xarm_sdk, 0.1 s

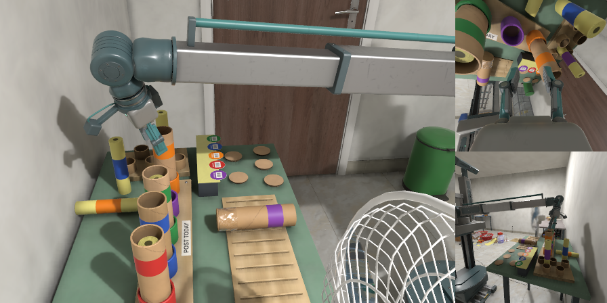R 1018 12 208, -18 -36 -91, 52 -82 23, 46. Base. Camera 923 723 599, -8 -85 -51, -100 9 0
arm.set_servo_cartesian([1018.1, 12.2, 208.2, 166.1, 19.6, 27.6])
arm.set_gripper_position(406)
base.move(0.0, 0.0, 0.0)

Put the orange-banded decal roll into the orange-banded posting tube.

arm.set_servo_cartesian([1027.1, 13.0, 179.2, 166.9, 12.1, 17.8])
base.move(-0.2, 0.0, 0.0)
